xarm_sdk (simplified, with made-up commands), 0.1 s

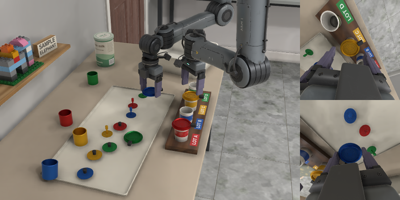R 324 -38 88, 0 0 -100, 78 -62 0, 71. L 153 -17 126, 0 0 -100, -57 82 0, 89. Base. Camera 222 1244 830, 7 -85 -52, -100 -8 -1
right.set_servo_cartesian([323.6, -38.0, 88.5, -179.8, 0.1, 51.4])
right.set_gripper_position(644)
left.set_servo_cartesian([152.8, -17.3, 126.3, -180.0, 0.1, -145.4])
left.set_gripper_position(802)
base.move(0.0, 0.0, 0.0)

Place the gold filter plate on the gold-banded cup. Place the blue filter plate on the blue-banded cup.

right.set_servo_cartesian([324.0, -37.9, 88.3, -179.8, 0.0, 51.4])
right.set_gripper_position(589)
left.set_servo_cartesian([152.9, -16.8, 125.9, -180.0, 0.1, -145.4])
left.set_gripper_position(807)
base.move(5.5, -1.4, 0.4)
